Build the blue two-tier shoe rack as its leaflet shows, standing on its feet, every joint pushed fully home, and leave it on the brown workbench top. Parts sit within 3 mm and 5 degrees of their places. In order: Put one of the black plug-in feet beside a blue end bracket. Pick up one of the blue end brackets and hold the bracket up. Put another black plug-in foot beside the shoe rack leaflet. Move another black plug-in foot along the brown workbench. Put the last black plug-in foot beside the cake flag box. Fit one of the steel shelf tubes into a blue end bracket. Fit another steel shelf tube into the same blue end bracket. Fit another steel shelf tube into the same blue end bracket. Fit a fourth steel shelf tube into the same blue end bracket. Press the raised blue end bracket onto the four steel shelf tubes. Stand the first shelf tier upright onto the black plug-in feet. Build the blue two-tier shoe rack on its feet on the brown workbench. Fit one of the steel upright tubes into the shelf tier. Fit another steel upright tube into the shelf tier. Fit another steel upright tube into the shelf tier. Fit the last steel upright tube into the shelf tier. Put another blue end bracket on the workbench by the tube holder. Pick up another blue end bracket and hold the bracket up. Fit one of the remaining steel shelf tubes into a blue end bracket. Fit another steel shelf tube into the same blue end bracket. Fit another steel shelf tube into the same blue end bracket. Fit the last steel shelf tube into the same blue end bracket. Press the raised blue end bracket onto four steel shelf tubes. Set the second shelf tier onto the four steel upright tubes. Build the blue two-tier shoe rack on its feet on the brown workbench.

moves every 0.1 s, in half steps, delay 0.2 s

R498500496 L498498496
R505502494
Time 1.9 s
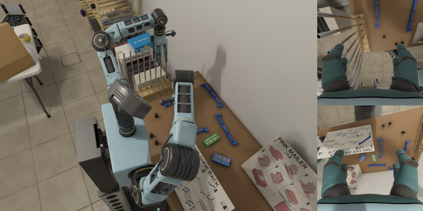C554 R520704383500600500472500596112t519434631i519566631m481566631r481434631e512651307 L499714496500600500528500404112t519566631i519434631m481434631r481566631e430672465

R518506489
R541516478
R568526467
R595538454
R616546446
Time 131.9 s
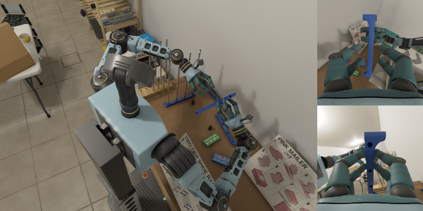C554 R573708406454455576571534562014t519485631i519515631m481515631r481485631e552739303 L556707423565534432439471426036t519526631i519474631m481474631r481526631e446681480

R497442499e502444504 L497442499e502446499
R497446499i499491497r499508498e502444504 L497446499e502448499
R497450499e500446504 L497450499e502450499
R497462499e498452505 L497462499e503458501
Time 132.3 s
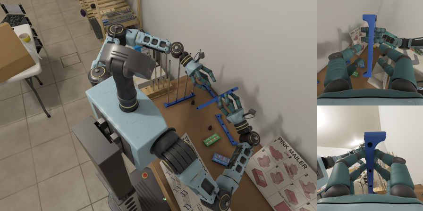C554 R573697406454455576571533562014t519485631i519514631m481515631r481485631e552730303 L556696423565534432439471426036t519526631i519474631m481474631r481526631e446671480

Le506476499
L497492499
R497498499
hold
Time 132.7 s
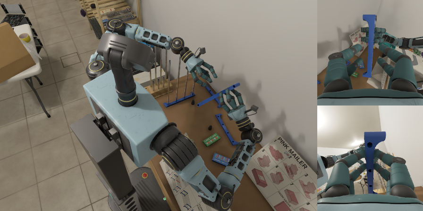C554 R573694406454455576571533562014t519484631i519514631m481515631r481485631e552723303 L556692423565534432439471426036t519526631i519474631m481474631r481526631e446666480

Ri499492497m499492498r499508497
hold
hold
L498504496501506502500
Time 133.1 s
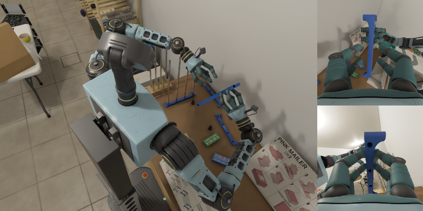C554 R573694406454455576571533562014t519485631i519514631m481515631r481485631e551723303 L556692423565534432439471426036t519526631i519474631m481474631r481526631e446666480

L502512495502512506500
L508524488505520511500
L515534478506526515500
L523544466508526514500e570500481
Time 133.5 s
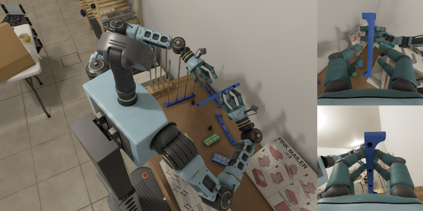C554 R573694406454455576571533562014t519485631i519514631m481515631r481485631e552723303 L556694422560537429436470430036t519526631i519474631m481474631r481526631e449667480

L527548456508526514500e578502475
L527542451507518510500
L523534453
L518524460
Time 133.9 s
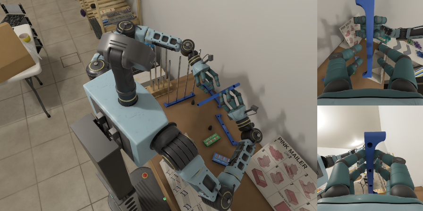C554 R573694406454455576571533562014t519485631i519514631m481515631r481485631e552724303 L561701416547544423429467438036t519526631i519474631m481474631r481526631e461667476

L512516471
L504508483500500500500
hold
hold
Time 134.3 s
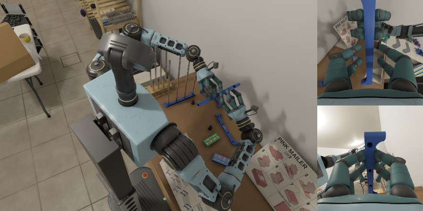C554 R573694406454455576571533562014t519485631i519514631m481515631r481485631e552724303 L563705411545545423428467439036t519526631i519474631m481474631r481526631e466668474

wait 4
L496498500
hold
hold
Lt500496500i500505500m500505500r500496500
L496500502
Lt500496501i500505500
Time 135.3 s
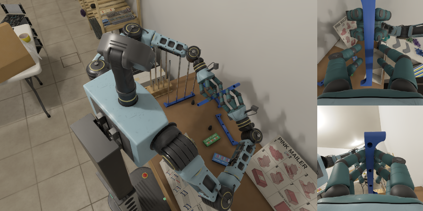C554 R573694406454455576571533562014t519485631i519514631m481515631r481485631e552724303 L563705411545545423428467439036t519526631i519474631m481474631r481526631e466669474

Lt500496501i500505500m500505500r500496501
Lt500496500i500505500m500505500r500496500
Lt500494500i500505500r500496500
Lt500494500i500505500m500505500r500495500
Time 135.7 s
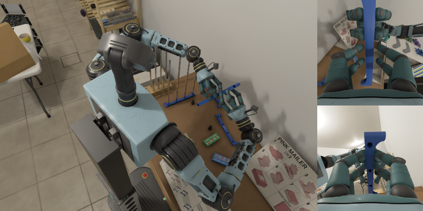C554 R573694406454455576571533562014t519485631i519514631m481515631r481485631e552724303 L563705411545545423428467439024t519521631i519480631m481480631r481521631e466669474

L497498499t500495500i500506500m500505500r500495500
Lt500495500i500500499m500505500r500496500
Lt500499499i500502499m500501500r500499500
Lt500491496i500515494m500513495r500488495
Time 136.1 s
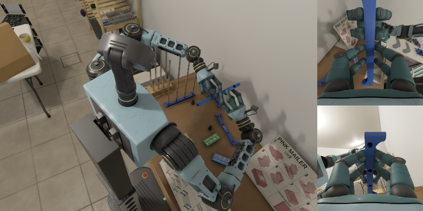C554 R573694406454455576571533562014t519485631i519514631m481514631r481485631e552724303 L563705411545545423428467439015t519515632i519484632m481484631r481516631e466669474

Lt500482491i500529486m500527486r500474487
Lt500475486i500539476m500537476r500464477
hold
Li500537476
